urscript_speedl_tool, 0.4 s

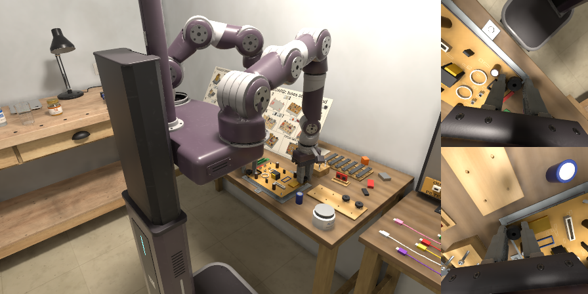R 289 641 924, 0 100 0, -92 0 -40, 26. L 83 637 991, -2 100 -2, -95 -2 31, 33. Base. Camera 678, -2 47 88, 100 5 0

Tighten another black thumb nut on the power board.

speedl(in_tool([0.000, -0.001, 0.000, 0.00, 0.00, 0.00]), a=5) # right
rq_move(254) # right
speedl(in_tool([0.000, 0.000, 0.000, 0.00, 0.00, 0.00]), a=5) # left
rq_move(254) # left
set_base([0.000, 0.000, 0.000])
